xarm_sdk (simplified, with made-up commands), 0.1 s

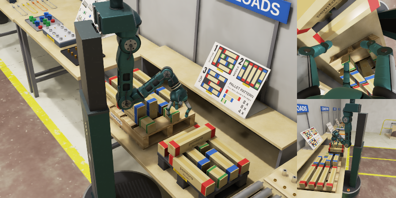R 323 -77 273, -1 -2 -100, -69 73 -1, 83, tips 0 -50 153, 43 25 152, -43 25 153. Base. Camera -377 -1626 1520, 27 78 -56, 94 -33 -1
arm.set_servo_cartesian([322.6, -76.9, 273.2, -179.6, -0.9, -136.6])
arm.set_gripper_position(478)
arm.move_thumb(0.0, -50.3, 152.5)
arm.move_index(42.8, 24.7, 152.2)
arm.move_middle(-43.1, 24.9, 152.5)
base.move(0.0, 0.0, 0.0)

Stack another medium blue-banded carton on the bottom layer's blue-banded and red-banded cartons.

arm.set_servo_cartesian([310.4, -22.0, 274.0, -180.2, -0.6, -126.8])
arm.move_thumb(0.0, -50.5, 152.5)
arm.move_index(42.9, 25.3, 152.2)
arm.move_middle(-42.9, 25.0, 152.6)
